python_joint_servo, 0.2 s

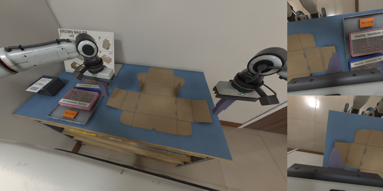R joints 112 52 -118 106 -82 78 -131, 447 -273 80, 0 -4 -100, -2 100 -4, 0. L joints 89 58 -88 109 88 -92 51, 438 287 80, 1 5 -100, -1 100 5, 0. Torso joints 315. Base. Head 12 50. Camera 145 16 479, 63 13 -77, 21 -98 0
right.servo_j([1.948, 0.903, -2.057, 1.856, -1.425, 1.365, -2.281])
right.gripper.move(0.000)
left.servo_j([1.547, 1.015, -1.543, 1.897, 1.528, -1.613, 0.894])
left.gripper.move(0.000)
torso.move(0.315)
base.move(0.000, 0.000, 0.000)
head.move(0.210, 0.874)

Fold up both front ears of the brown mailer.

right.servo_j([1.967, 0.961, -2.087, 2.008, -1.448, 1.315, -2.189])
left.servo_j([1.511, 1.074, -1.538, 2.043, 1.527, -1.571, 0.981])
